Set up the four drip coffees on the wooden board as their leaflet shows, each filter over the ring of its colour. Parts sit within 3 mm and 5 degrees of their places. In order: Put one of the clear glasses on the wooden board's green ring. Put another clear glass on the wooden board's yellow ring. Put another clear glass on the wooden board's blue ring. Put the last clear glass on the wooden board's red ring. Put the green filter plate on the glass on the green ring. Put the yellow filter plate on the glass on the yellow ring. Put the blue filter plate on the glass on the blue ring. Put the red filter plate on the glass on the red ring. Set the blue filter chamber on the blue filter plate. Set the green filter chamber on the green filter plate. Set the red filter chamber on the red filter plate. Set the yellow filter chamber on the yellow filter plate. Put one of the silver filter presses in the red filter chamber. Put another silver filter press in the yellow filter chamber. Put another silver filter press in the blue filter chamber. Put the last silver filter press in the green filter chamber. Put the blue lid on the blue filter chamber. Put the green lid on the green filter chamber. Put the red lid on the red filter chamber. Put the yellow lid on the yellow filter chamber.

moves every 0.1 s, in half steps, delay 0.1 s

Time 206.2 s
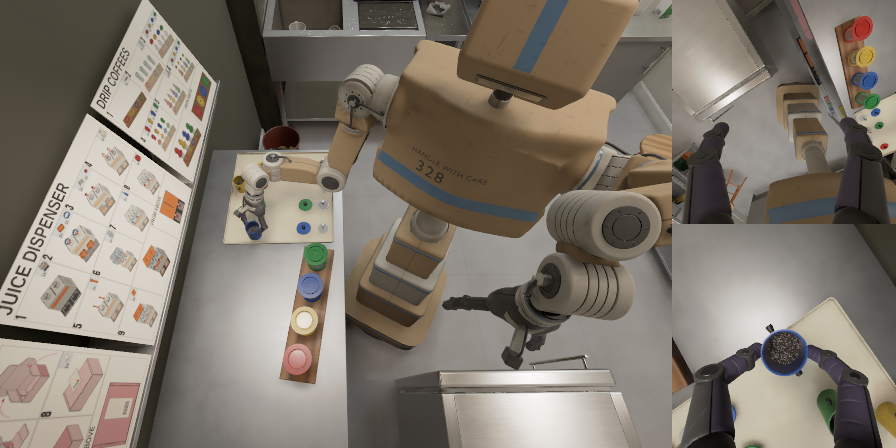C563 R426757381478594472420500561046t500469646i500531647e501698399 L569643277500600501412500547126t500575646i500426647e622571300

R539466415500510500500
R544468418498508501500
R552468422498506501500
R556468425498504501500
R563468427500504500500
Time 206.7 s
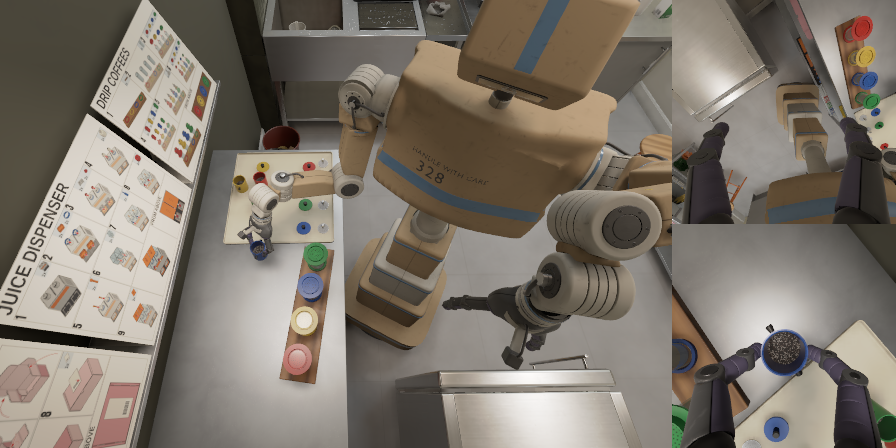C563 R437748357476593474426500568046t500469646i500531647e512700396 L569643277500600501412500547126t500575646i500426647e622571300

R567470434
R573470441
R577468446
R582468451e500502506
R584470457e499500502
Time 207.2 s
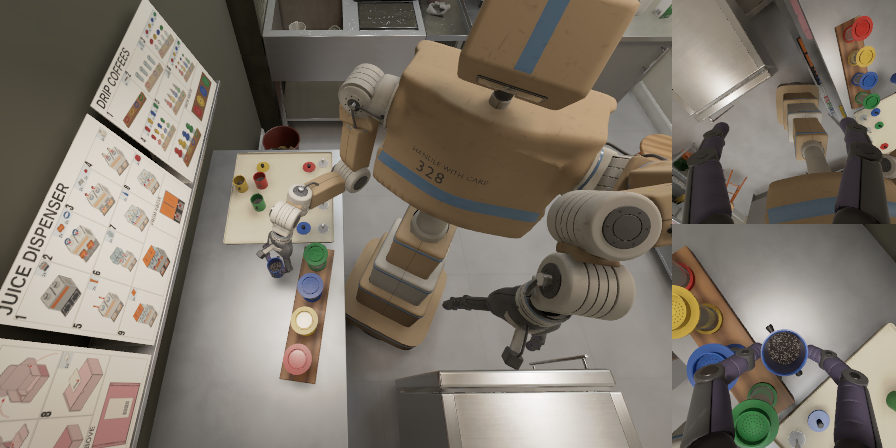C563 R455740339475594475428499569046t500469646i500531647e514700402 L569643277500600501412500547126t500575646i500426647e622571300

R583472463499498498500
R578478473499496498500
R566490482499496498500
R551502488501496498500
R531510494
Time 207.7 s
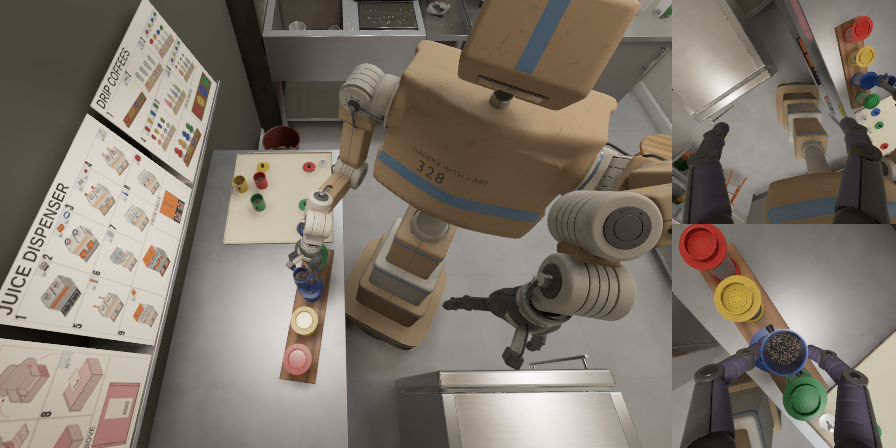C563 R477735330476594474427500568046t500469646i500531647e513700405 L570643277500600501412500547126t500575646i500426647e622571300

R515512496
R506508498
hold
hold
hold
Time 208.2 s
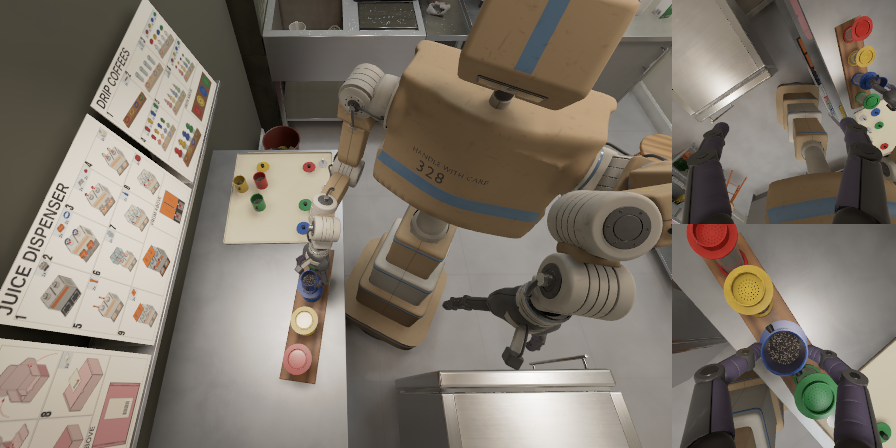C563 R481737329477594475426500567046t500469646i500531647e511700405 L569643277500600501412500547126t500575646i500426647e622571300

hold
hold
R501498504
hold
hold
hold
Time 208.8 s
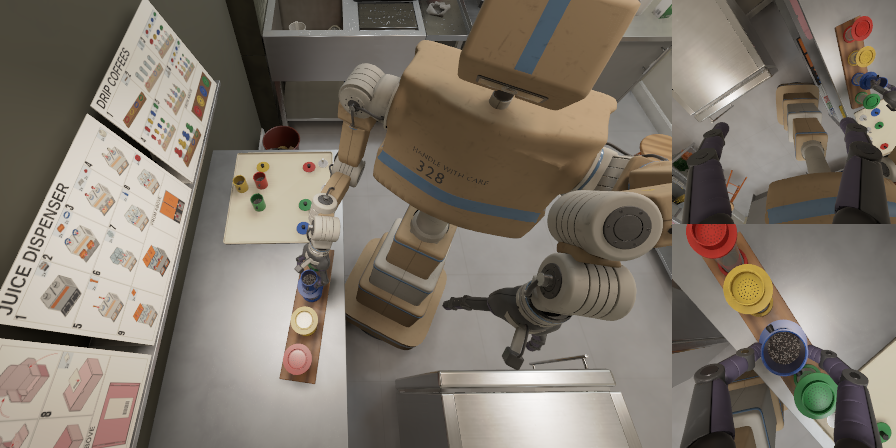C563 R481738329477594475426500567046t500469646i500531647e511700406 L569643277500600501412500547126t500575646i500426647e622571300

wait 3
R501506502
R500516500
R500516500
R501512502
R502508501
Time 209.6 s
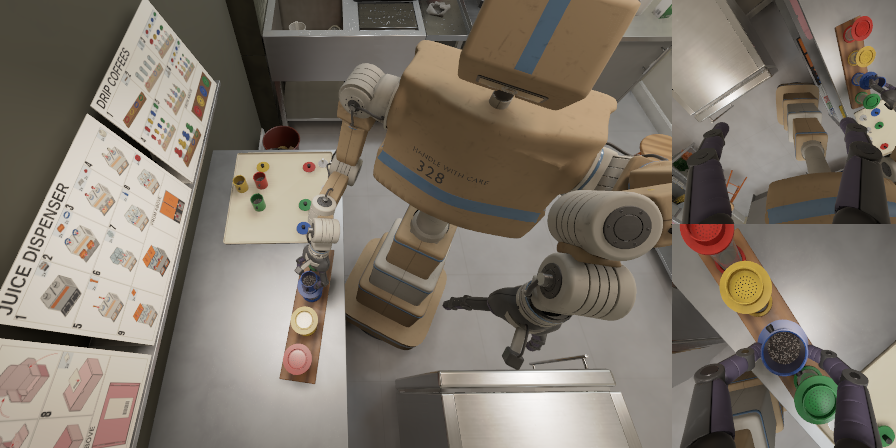C563 R481741329477594475426500567046t500469646i500531647e509700407 L569643277500600501412500547126t500575646i500426647e622571300

R502504501
R502502501
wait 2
Rt500507498i500489498
Rt500502500i500496500
Rt500499500i500501500
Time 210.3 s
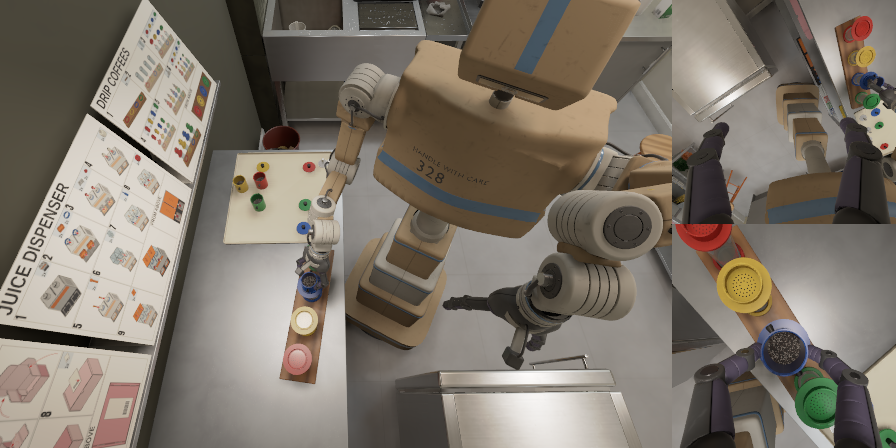C563 R481742329477594475426500567047t500468646i500532647e508700408 L569643277500600501412500547126t500575646i500426647e622571300

Rt500497500i500503500
Rt500495500i500505500
Rt500492500i500507500
Rt500495500i500505500
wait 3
R501480502t500499500
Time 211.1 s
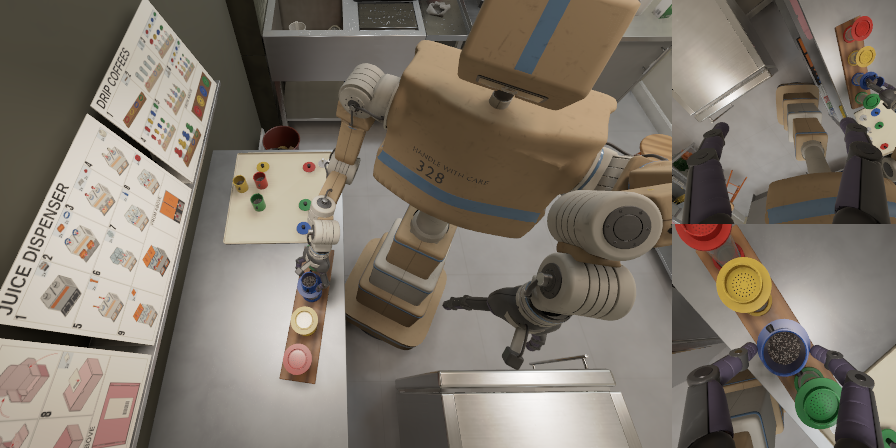C563 R481743329477594475426500567062t500461646i500539647e508700408 L569643277500600501412500547126t500575646i500426647e622571300

R499462502
R490446503498504501500
R472438505497508503500e524502465
R442454514497514505500e501500473
R414480521496522507500e475498490
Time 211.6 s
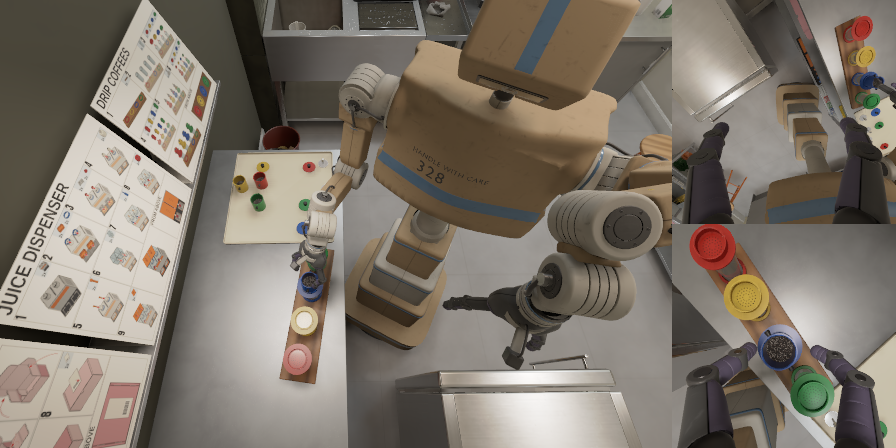C563 R477732329476593474428501569063t500460646i500539647e514701403 L570643277500600501412500547126t500575646i500426647e622571300

R401498533495524505500e468496502
R404508544499522504500e473498507
R413514552499518502500e481498507
R417516562499516502500e488498507
R424514572501516502500
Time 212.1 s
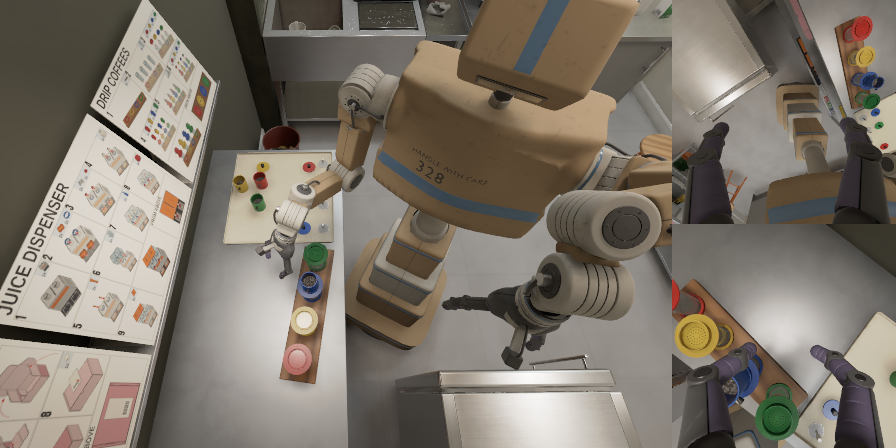C563 R452732339468592477442501582063t500460646i500539647e510700402 L569643277500600501412500547126t500575646i500426647e622571300

R432514578502514501500
R440516586502510499500
R448514591502508499500
R457514594
R464514599502504501500
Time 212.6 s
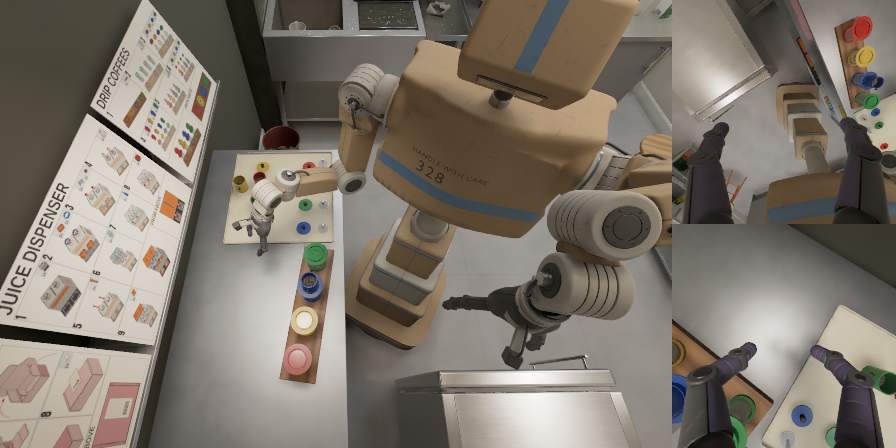C563 R434738361467592481452501588063t500460646i500539647e512700399 L569643277500600501412500547126t500575646i500426647e622571300

R470516603502502499500
R477516606
R482516604504496499500
R485516607505494497500
R489520606505492495500
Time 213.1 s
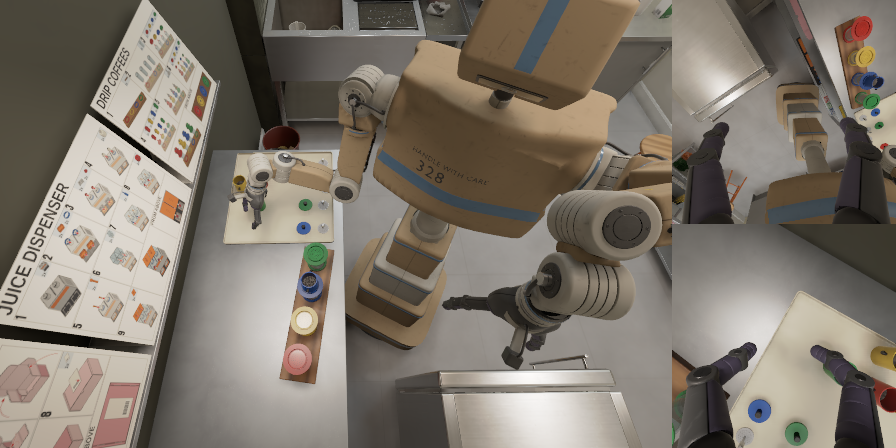C563 R426743388468593481451501587063t500460646i500539647e509698390 L569643277500600501412500547126t500575646i500426647e622571300

R491524604507490494500
R494530595509488494500
R497536582508490492500
R501540560506492492500
R502542539505496495500
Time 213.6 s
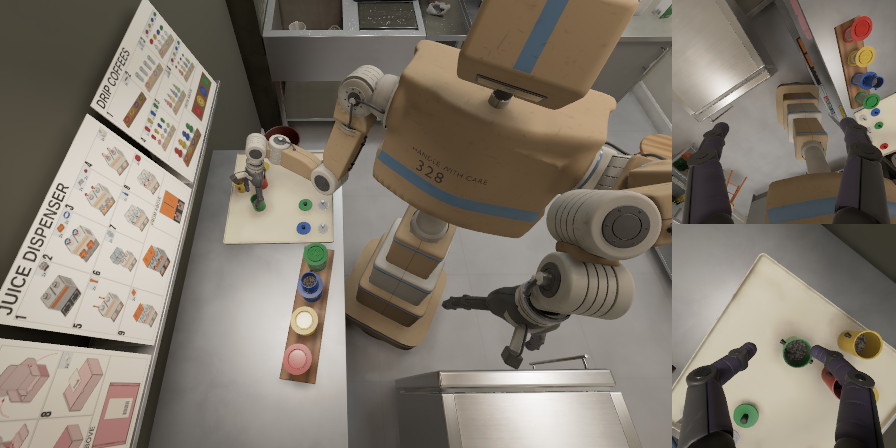C563 R423752415476596483443500582063t500460646i500539647e497697398 L569643277500600501412500547126t500575646i500426647e622571300

R503534520503498497500
R502522508
R502508501e502502516
hold
R502496501
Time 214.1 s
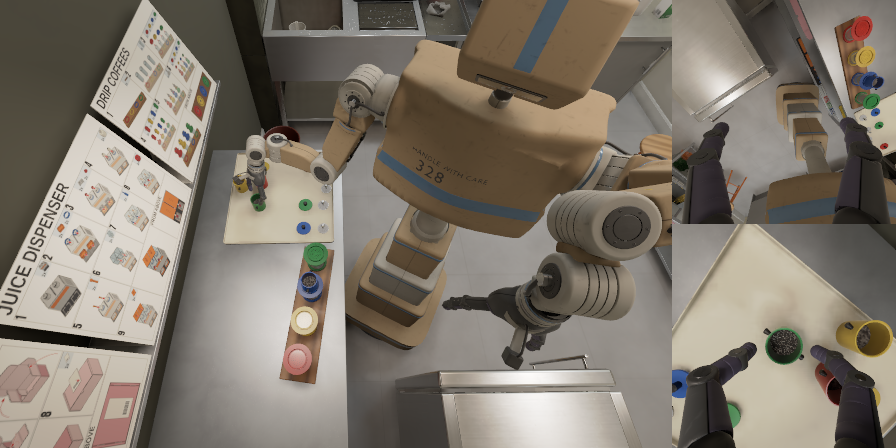C563 R423761420480597485441500581063t500460646i500539647e496697407 L569644277500600501412500547126t500575646i500426647e622571300

hold
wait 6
R504496501
hold
hold
hold
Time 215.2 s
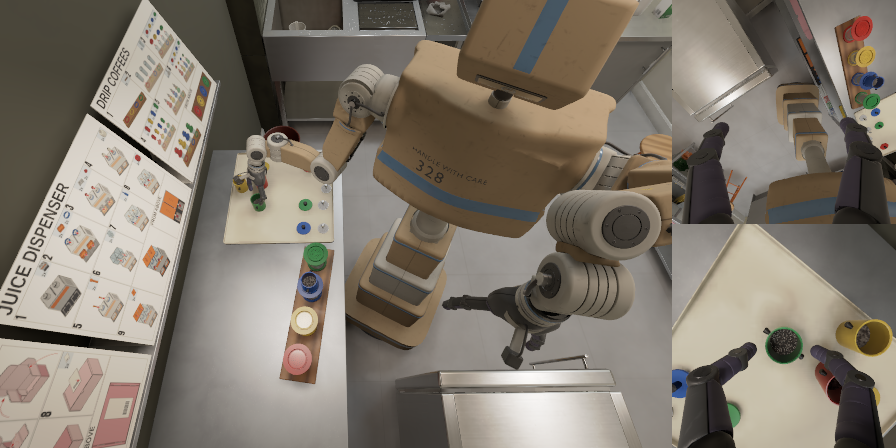C563 R423761420479597485441500581063t500460646i500539647e496698407 L569643277500600501412500547126t500575646i500426647e622571300

R502506499
R504516499
R504520501
R502520501
R502518501
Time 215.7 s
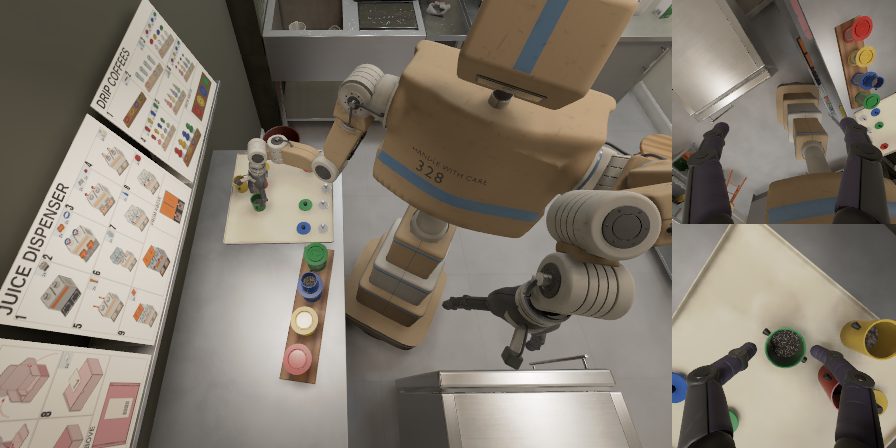C563 R423765420480597485441500581063t500460646i500539647e497698409 L569643277500600501412500547126t500575646i500426647e622571300

R504514501
R504508501
R502504501
hold
hold
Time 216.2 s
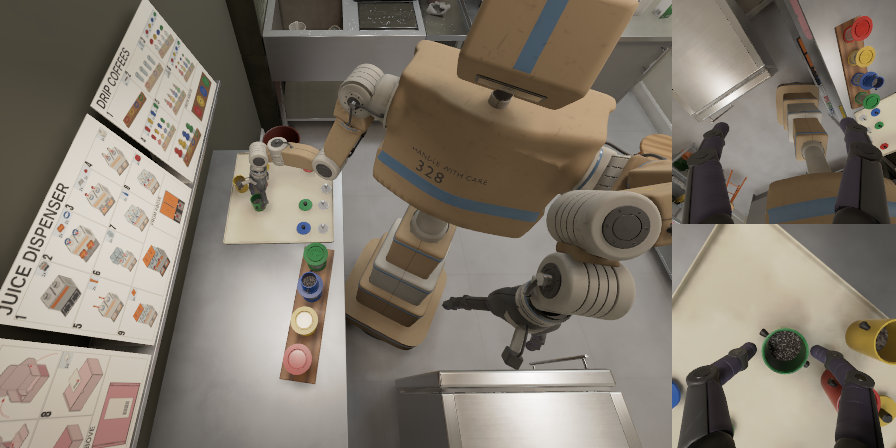C563 R423769420479597485441500581063t500460646i500539647e497698411 L569643277500600501412500547126t500575646i500426647e622571300

hold
Rt500505500i500495500
hold
Rt500505500i500495500
Rt500505500i500495500
Rt500505500i500495500
Rt500505500i500495500
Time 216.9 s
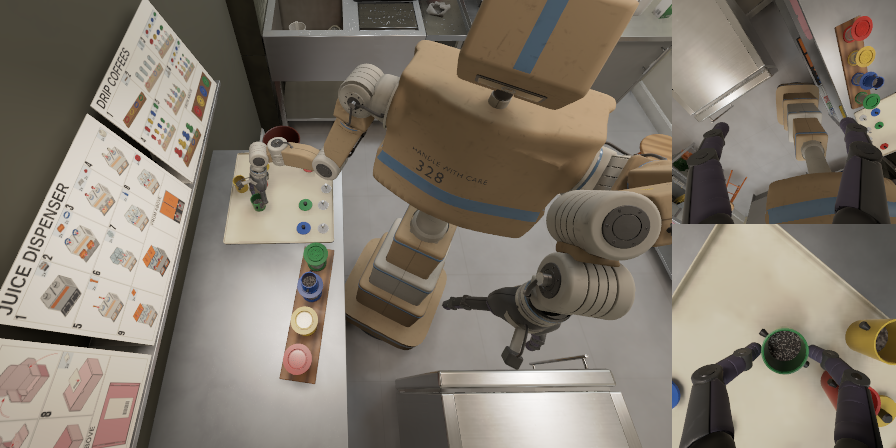C563 R423769420479597485441500581050t500467646i500533647e497698411 L569643277500600501412500547126t500575646i500426647e622571300

Rt500501500i500498500
Rt500504499i500493499
Rt500508498i500488497
Rt500509498i500486497
Ri500486497
Rt500510498i500486497
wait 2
R502484499
R502470499
R498456492
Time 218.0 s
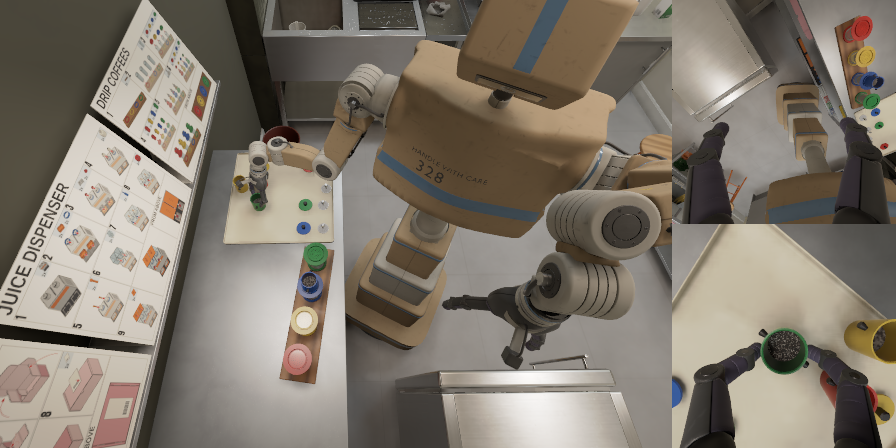C563 R423767420479597485441500581046t500469646i500531647e497698411 L569643277500600501412500547126t500575646i500426647e622571300

R493448481500504500500
R483452451501510498500
R477462423501516498500
R486466409501516498500
R500468407501514498500
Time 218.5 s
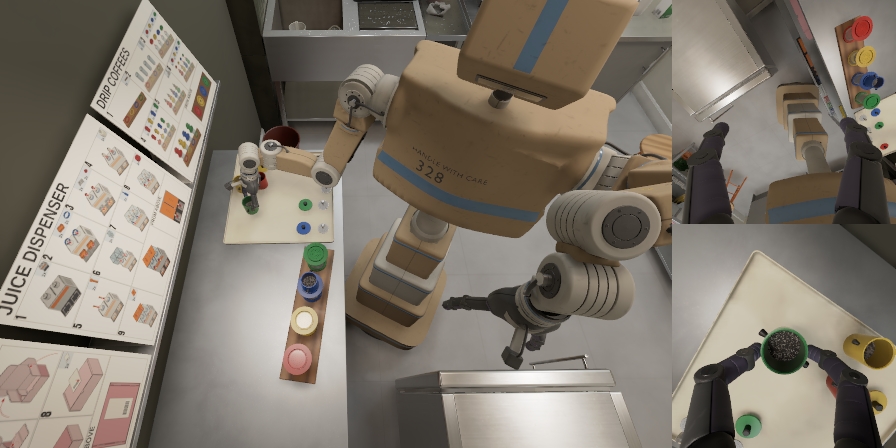C563 R419756407479597488449500586046t500469646i500531647e497698404 L569643277500600501412500547126t500575646i500426647e622571300

R519468410500514500500
R537470414498512501500
R553470420498508501500
R563472427498506501500
R572474435500506500500
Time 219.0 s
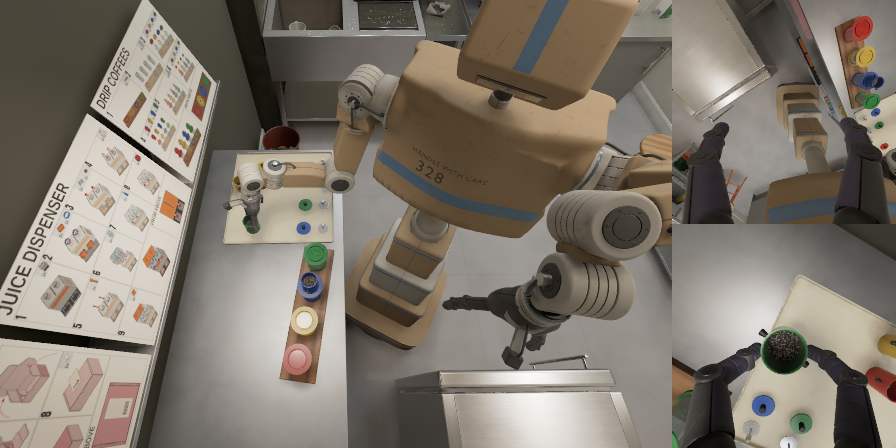C563 R427748383478597491458499591046t500469646i500531647e505699400 L569643277500600501412500547126t500575646i500426647e622571300

R578476442
R582476451e546504510
R586476456498500499500
R589476462
R592474465499498498500
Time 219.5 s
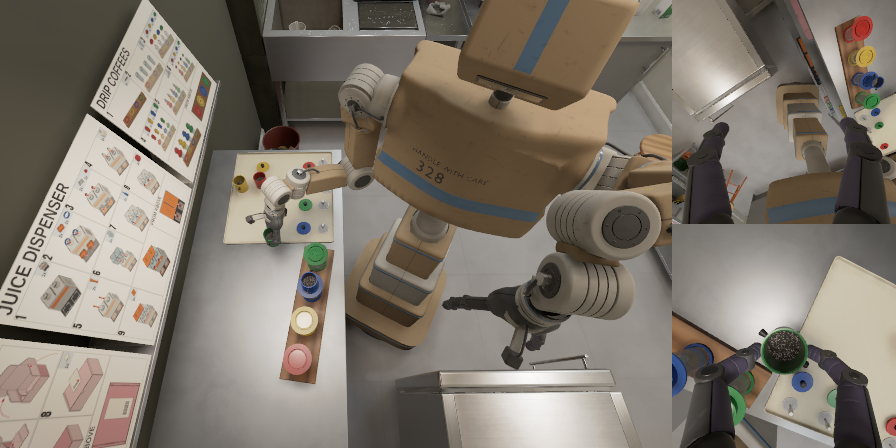C563 R449742368478597491461500592046t500469646i500531647e518701404 L569643277500600501412500547126t500575646i500426647e622571300

R591474469500496500500
R590476474500494500500
R589480476499494498500e525496522
R581484478498492501500e519496518
R570492483498492501500
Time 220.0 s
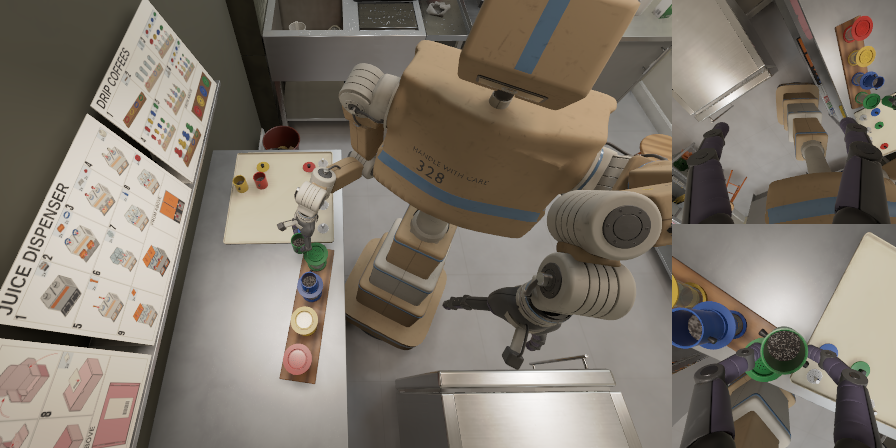C563 R474736359477597490457500590046t500469646i500531647e526700414 L569643277500600501412500547126t500575646i500426647e622571300

R555500489498494501500
R534508495500496500500
R516514498
R506510500
hold
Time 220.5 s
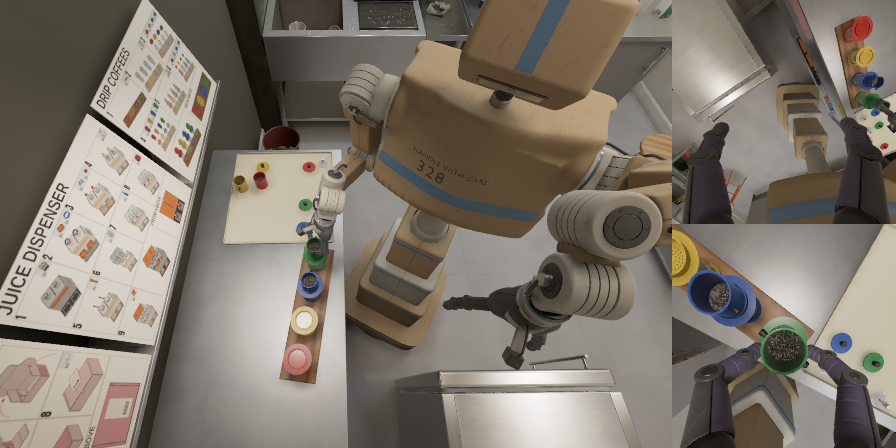C563 R485737357477597488454499589046t500469646i500531647e526699420 L569643277500600501412500547126t500575646i500426647e622571300

hold
R502498501
hold
hold
hold
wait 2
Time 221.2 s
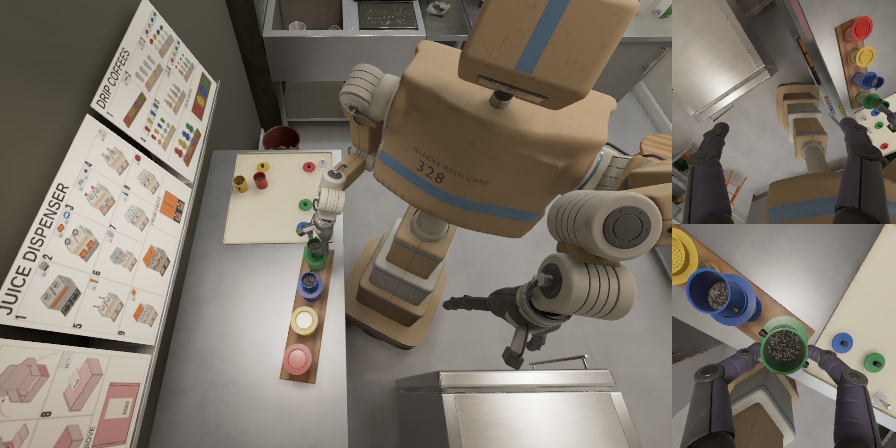C563 R485737357477597488454500589046t500469646i500531647e526699420 L569643277500600501412500547126t500575646i500426647e622571300

hold
R503506503
R503516503
R501518502
R501514502
R502508501
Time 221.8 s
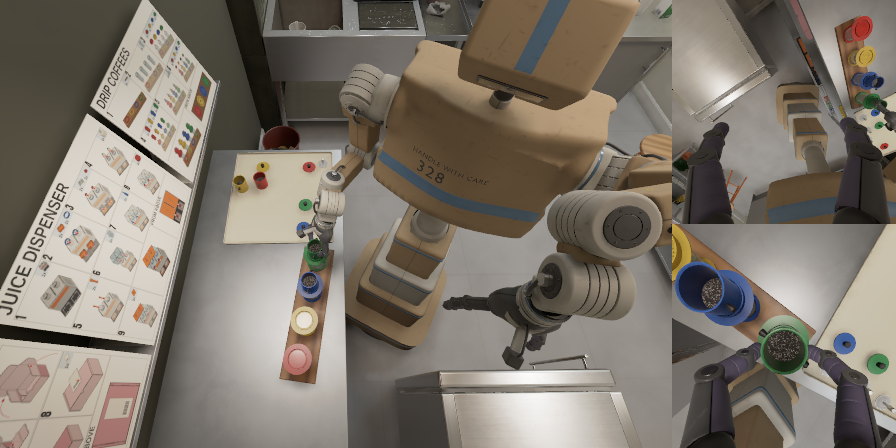C563 R485741357477597488454500589046t500469646i500531647e524699422 L569643277500600501412500547126t500575646i500426647e622571300

R502504501
hold
R502498501498500501500
hold
hold
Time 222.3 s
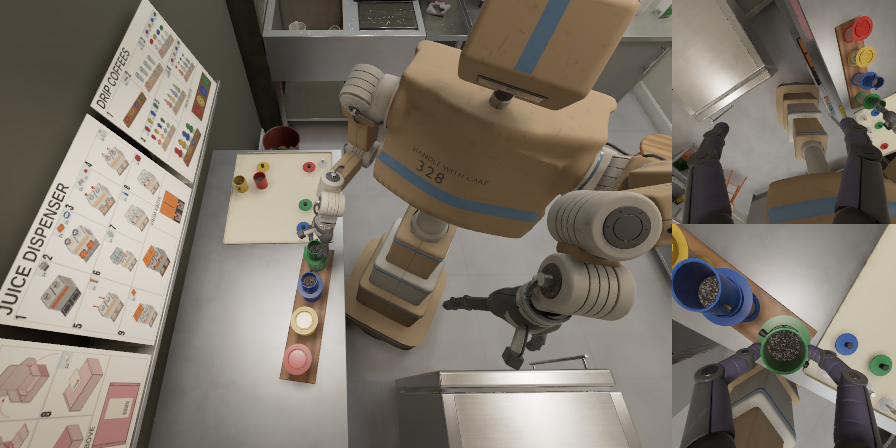C563 R485742357477597488454500589046t500469646i500531647e523699424 L569643277500600501412500547126t500575646i500426647e622571300

hold
hold
R501498502
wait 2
Rt500507499i500489498
Rt500502500i500496500
Rt500499500i500501500
Rt500497500i500503500
Rt500495500i500505500
Rt500492500i500507500
Rt500495500i500505500
R502498501
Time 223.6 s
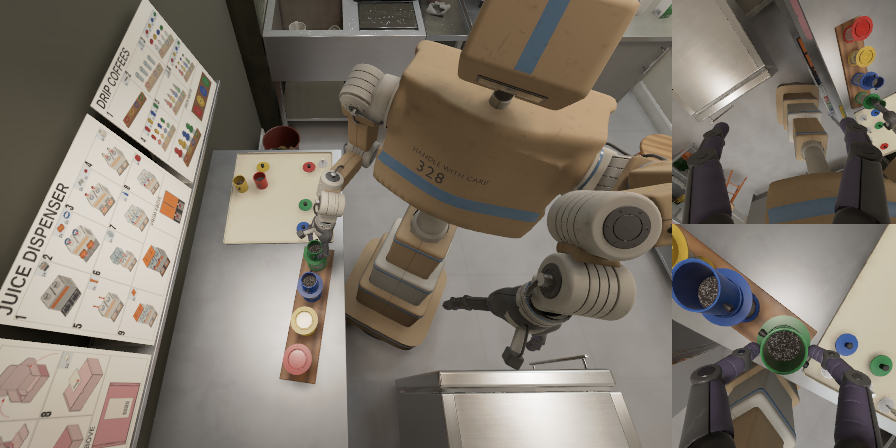C563 R485742357477597488454500589055t500464646i500535647e523699424 L569643277500600501412500547126t500575646i500426647e622571300

hold
hold
R501482502
R499466502
R484456502
